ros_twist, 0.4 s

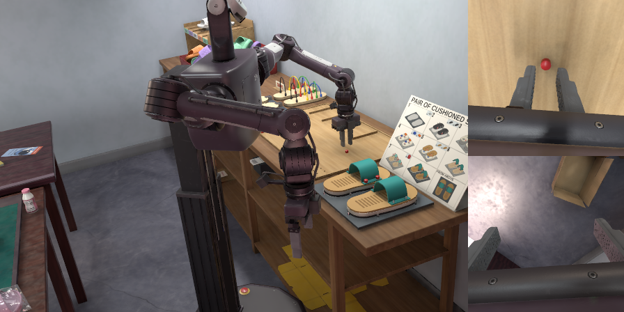R 389 -476 265, 0 0 -100, 0 100 0, 110. L 344 523 55, 0 0 -100, 77 64 0, 24. Base. Camera 644 -1427 953, -35 84 -42, 94 33 -13

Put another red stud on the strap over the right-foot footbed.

right_twist: {linear: {x: 0.000, y: 0.002, z: 0.001}, angular: {x: 0.00, y: 0.00, z: 0.00}}
right_gripper: {position: 0.110}
left_twist: {linear: {x: -0.010, y: 0.009, z: -0.042}, angular: {x: 0.00, y: 0.00, z: 0.00}}
left_gripper: {position: 0.024}
cmd_vel: {linear: {x: 0.000, y: 0.000}, angular: {z: 0.000}}
